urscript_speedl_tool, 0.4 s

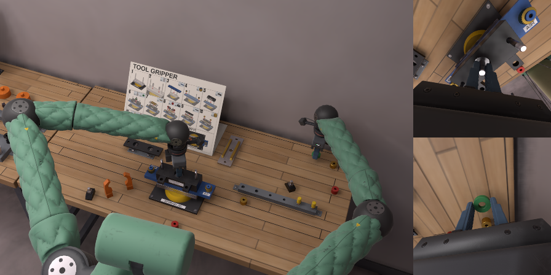R 450 1518 1311, -1 100 0, 36 0 93, 33. L -97 1434 1147, 0 100 1, 15 1 -99, 13. Base. Camera 1566, 0 74 68, 100 0 0

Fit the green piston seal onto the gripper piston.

speedl(in_tool([-0.004, -0.002, -0.001, 0.00, 0.00, 0.00]), a=5) # right
rq_move(200) # right
speedl(in_tool([0.000, 0.000, 0.000, 0.00, 0.00, 0.00]), a=5) # left
rq_move(255) # left
set_base([0.000, 0.000, 0.000])
